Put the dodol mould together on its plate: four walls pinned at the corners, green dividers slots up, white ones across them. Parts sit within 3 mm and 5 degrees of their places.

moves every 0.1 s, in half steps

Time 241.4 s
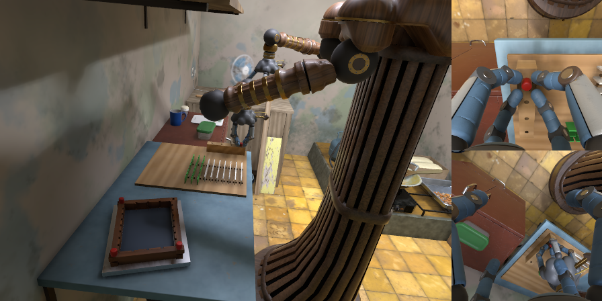C525 R559590637500600500478500402157t500411679i589500679m500588679r412500679e649534686 L531645586500600500566500425026t500523679i523500679m500477679r477500678e496570488

Lt500495500i496500500
Lt500495500i495500500m500505500r504500500
Lt500495500i495500500m500505500r504500500
Lt500495500i495500500m500505500r504500500
Lt500500499i495500500m500501500r505500500
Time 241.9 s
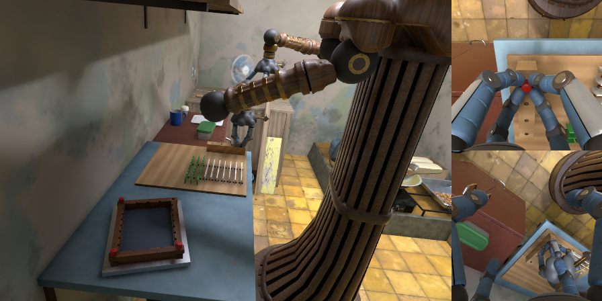C525 R559590637500600500478500402157t500411679i589500679m500588679r412500679e649534686 L531646586500600500566500425014t500516680i517500679m500483680r482500679e497570488

Lt500501499i500500499m500500499r502500500
Lt500495498i495500497m500506497r504500498
Lt500491497i491500495m500511495r508500495
L501496498t500489495i487500493m500515493r512500493
L501480498
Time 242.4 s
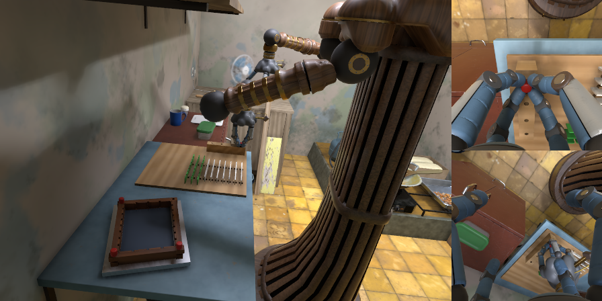C525 R559590637500600500478500402157t500411679i589500679m500588679r412500679e649534686 L531646586500600500566500425012t500515679i516500679m500483679r484500679e497570488

L501460498e491478507
L502444496e488470508
L499438491e487470501
L479448456e482478462
L457464417e476486418
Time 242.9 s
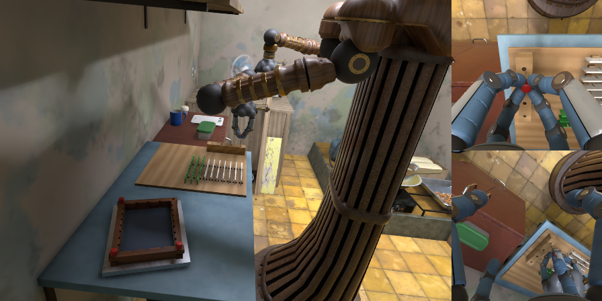C525 R559590637500600500478500402157t500411679i589500679m500588679r412500679e649534686 L529632583500600500566500425012t500515679i516500679m500484679r484500679e493564485

L444480391e479492391
L441492383e486494381
L439500383e494492378
L441502383e501488376
L440500385e509486378
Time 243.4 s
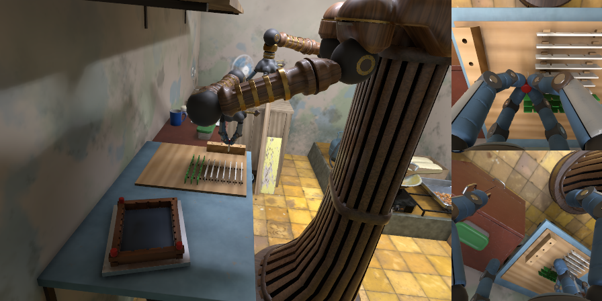C525 R559590636500600500478500402157t500411679i589500679m500588679r412500679e649534686 L514630556500600501566501425012t500515679i516500679m500484679r484500679e490562450

L438500385e515482378
L439498383
L439500383m500514492r510500494
L438500385e534476390
L440498385
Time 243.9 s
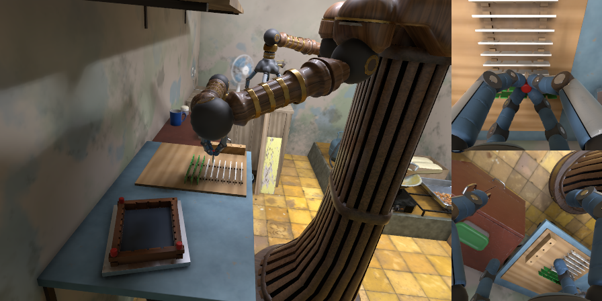C525 R559590636500600500478500402157t500411679i589500679m500588679r412500679e649534686 L495630521500600501566501425012t500515679i516500679m500484679r484500678e497557417

L442498386
L440498385e547476409
L438500385e547468416
L440500385
L441498383
